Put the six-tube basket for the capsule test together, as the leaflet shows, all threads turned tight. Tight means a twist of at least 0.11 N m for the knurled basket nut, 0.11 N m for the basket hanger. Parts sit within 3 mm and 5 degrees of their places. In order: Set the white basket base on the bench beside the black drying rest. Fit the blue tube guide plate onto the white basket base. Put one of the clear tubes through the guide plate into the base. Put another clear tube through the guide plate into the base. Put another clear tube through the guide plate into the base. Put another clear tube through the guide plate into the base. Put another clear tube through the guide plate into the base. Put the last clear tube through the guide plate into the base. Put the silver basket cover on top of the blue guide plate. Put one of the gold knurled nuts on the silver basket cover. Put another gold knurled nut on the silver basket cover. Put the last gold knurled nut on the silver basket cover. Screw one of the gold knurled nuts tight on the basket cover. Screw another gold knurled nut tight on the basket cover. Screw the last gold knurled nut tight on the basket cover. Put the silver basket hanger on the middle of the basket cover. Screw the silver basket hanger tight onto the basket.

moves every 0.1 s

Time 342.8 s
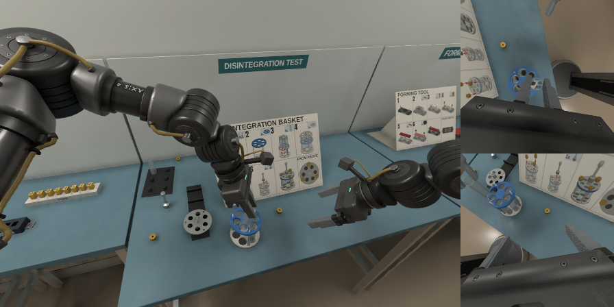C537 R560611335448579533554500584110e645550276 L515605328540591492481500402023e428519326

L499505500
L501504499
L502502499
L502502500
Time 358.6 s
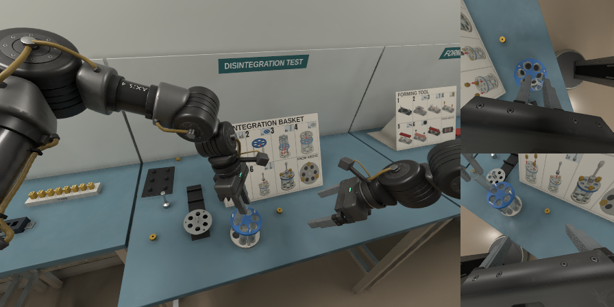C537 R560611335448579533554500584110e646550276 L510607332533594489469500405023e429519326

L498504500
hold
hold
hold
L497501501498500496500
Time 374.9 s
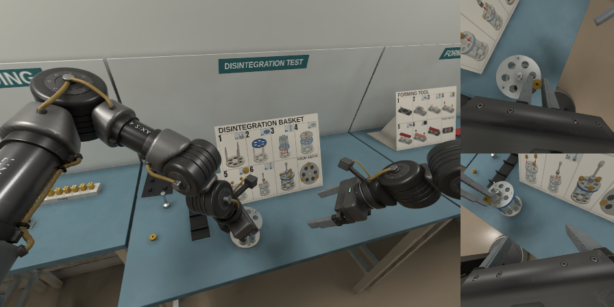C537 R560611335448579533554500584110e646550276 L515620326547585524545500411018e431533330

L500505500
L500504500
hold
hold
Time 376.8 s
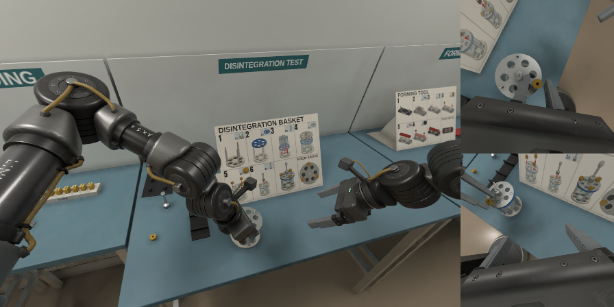C537 R560611335448579533554500584110e646550276 L515622326547585524545500411030e431534331

L498482502500499500510
L490473513501495499500
L481471526501491499500
L471479540502488499500e468484491
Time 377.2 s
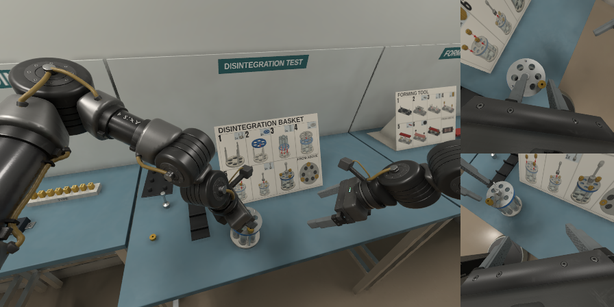C537 R560611335448579533554500584110e645550276 L512613331547584528550501413040e426527329

L465490548502486499500
L462498552502484499500
L463499552502484499500
L463500552503484499500
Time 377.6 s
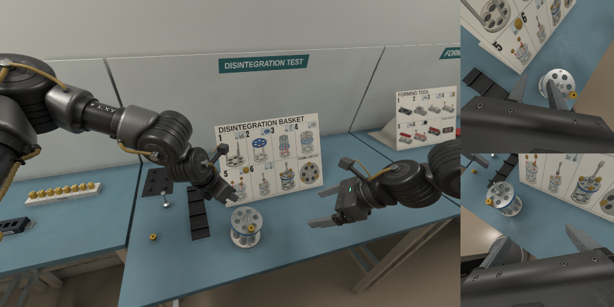C537 R560611335448579533554500584110e646549275 L498610350541583538566502425040e413527326

L463500551503484499500e475505495
L462500551503484498500e480504495
L462499551503483498500e483505496
L462499551503483499500
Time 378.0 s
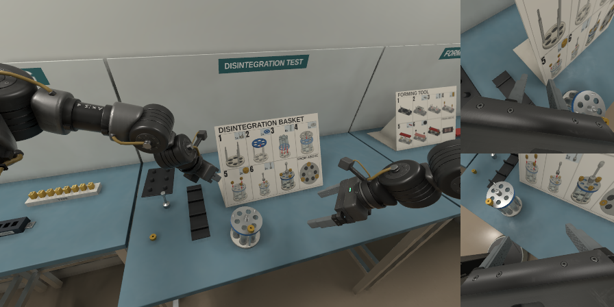C537 R560611335448579533554500584110e646550276 L483610370533580549581503441040e405529325

L462500550502484499500
L462500551503484499500
L462499550503484499500
L462499550503484499500
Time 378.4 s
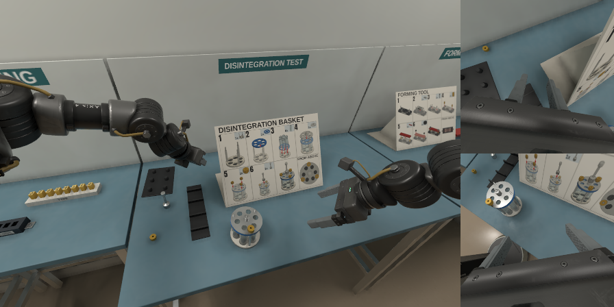C537 R560611335448579533554500584110e646550276 L469610390523578558592503460040e401533324

L462499550503484499500
L462499551503483498500e507506504
L462499550503483498500e511507506
L462499550503484499500
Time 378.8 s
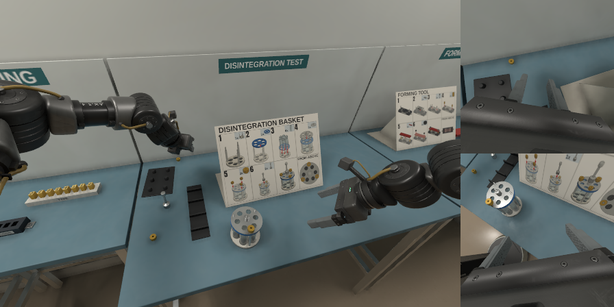C537 R560611335448579533554500584110e646550276 L454610410511576564598501482040e403536326

L464502549503485499500
L465511547503485499500
L468522542503486499500
L476537531502489500500
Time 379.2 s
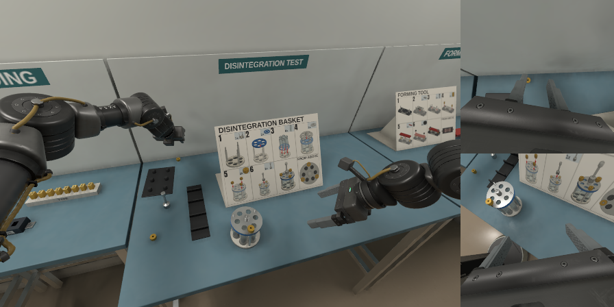C537 R560611335448579533554500584110e646550276 L441612426500574567600500499040e411544330

L486546520502493500500
L494543509501497500500
L499531502
L501515500
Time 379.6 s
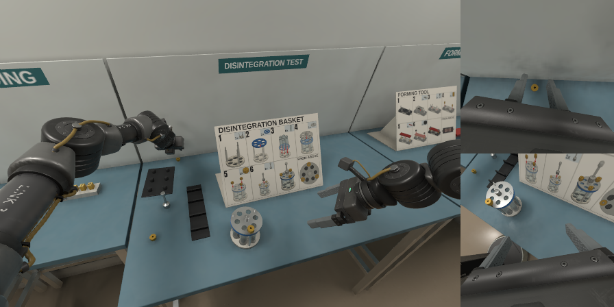C537 R560611335448579533554500584110e646550275 L435629433495573568600500508040e417557332

L502506499
hold
hold
hold
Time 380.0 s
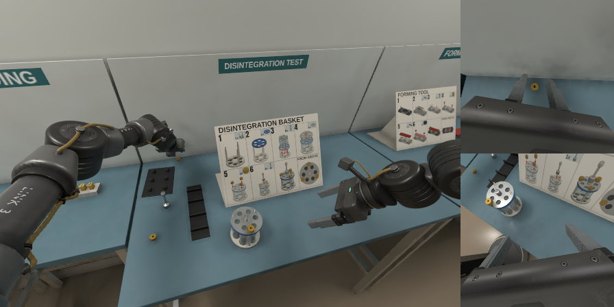C537 R560611335448579533554500584110e646550276 L436631434495573568600500508040e418558332

hold
L500505499
L500513499
L500524500
L500530500
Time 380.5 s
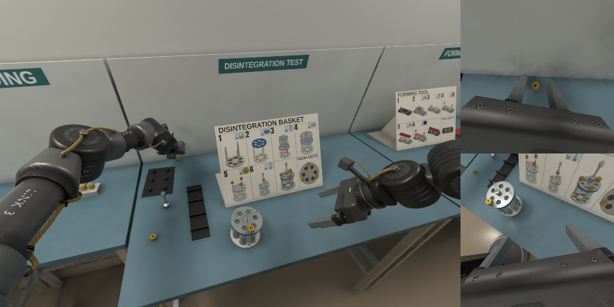C537 R560611335448579533554500584110e646550276 L436635434495573568600500508040e419561332

L500526500
L500518500
L500508500
hold
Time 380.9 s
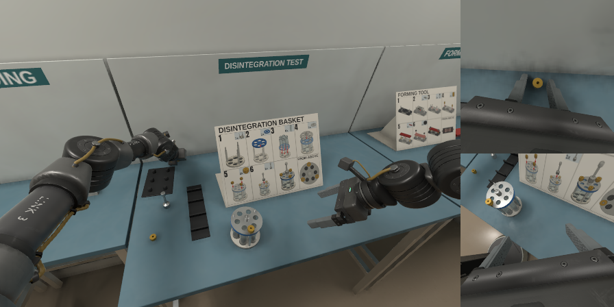C537 R560611335448579533554500584110e646550275 L436643433495573568600500508040e421567332

hold
L500500499500500500460
hold
L500499500
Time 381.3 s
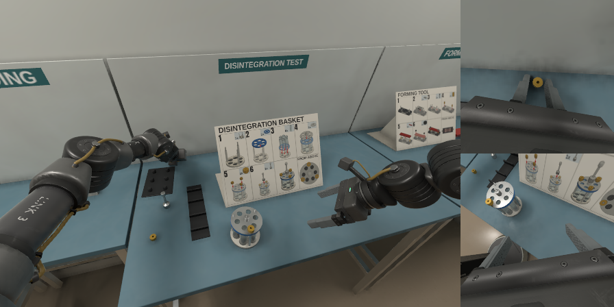C537 R560611335448579533554500584110e646550276 L436643433495573568600500508023e421567332

hold
hold
hold
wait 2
L500492499
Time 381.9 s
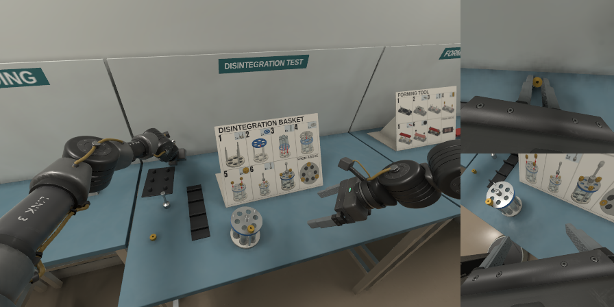C537 R560611335448579533554500584110e646550276 L436643433495573568600500508019e421567332

L503484496
L512478483500502500500
L523480468500504500500e472468497
L530483457500505500500
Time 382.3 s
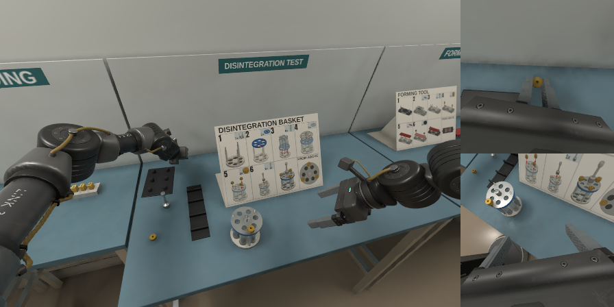C537 R560611335448579533554500584110e646550275 L442636425497573569600500504019e414559331

L533486452499506500500
L534488451499506500500
L534488452499506500500
L535489451500506500500
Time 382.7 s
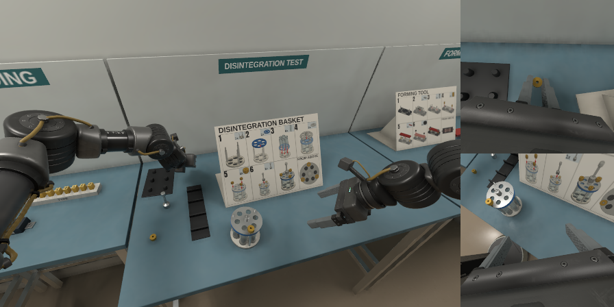C537 R560611335448579533554500584110e646550276 L455631407502573568600500496019e407551329

L535488451500506500500
L536488450500506500500e506484500
L535488451499506500500
L535489451499506500500
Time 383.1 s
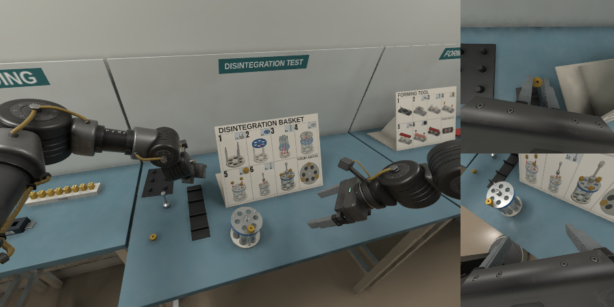C537 R560611335448579533554500584110e646550276 L468626388508573568599500488019e408545329

L535489452499506500500
L535488451499506500500
L534488452500505500500
L535488451500505500500e542481504
